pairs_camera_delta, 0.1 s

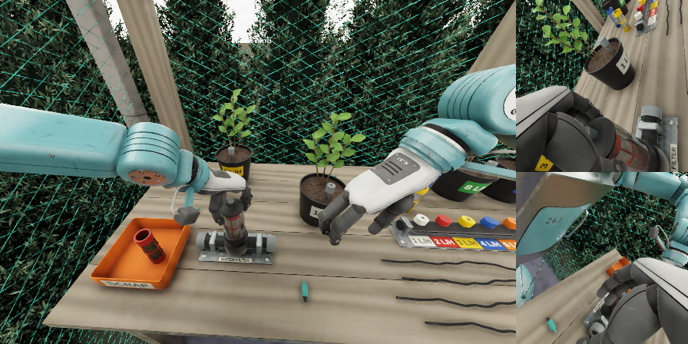R 157 97 279, 0 79 61, -98 11 -15, 58, tips 15 10 125, 21 83 126, 4 83 126. L -60 95 405, 0 79 62, -74 41 -53, 47, tips 16 -16 124, 21 -78 125, 3 -77 125. Base. Camera 481, 0 -79 -61

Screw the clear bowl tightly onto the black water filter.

R: position x=+0 y=+0 z=+0 thumb thumb_x=+0 thumb_y=+1 thumb_z=+0 index index_x=+0 index_y=+0 index_z=+0 middle middle_x=+0 middle_y=+0 middle_z=+0 | L: position x=-1 y=-1 z=+1 rotation rx=-0.5 ry=+14.2 rz=+11.0 grip=-15 thumb thumb_x=+1 thumb_y=-24 thumb_z=-5 index index_x=-1 index_y=+17 index_z=-3 middle middle_x=+0 middle_y=+8 middle_z=-2 | base forward=+0 left=+0 turn_left=+0.0
